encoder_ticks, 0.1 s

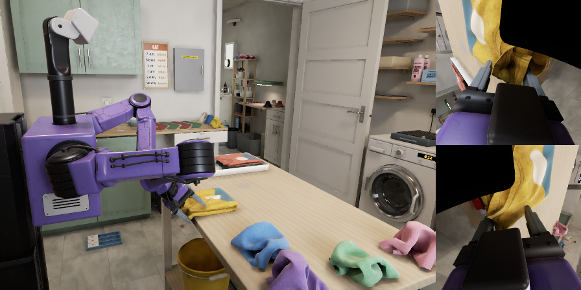R joints 101 27 60 130 -114 -97 56, 449 -54 854, 70 0 -71, 71 0 70, 68. L joints 112 24 51 132 -115 -87 59, 449 72 854, 71 0 -71, -71 0 -71, 68. Torso joints 697. Base. Camera 109 -996 1357, 40 88 -24, 91 -40 2
3192,2354,2735,3525,754,947,2682,68,3320,2324,2623,3551,736,1055,2720,68,697,0,0,2048

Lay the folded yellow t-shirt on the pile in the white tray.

3202,2358,2743,3540,785,950,2677,56,3333,2331,2632,3565,768,1066,2704,57,697,0,0,2048
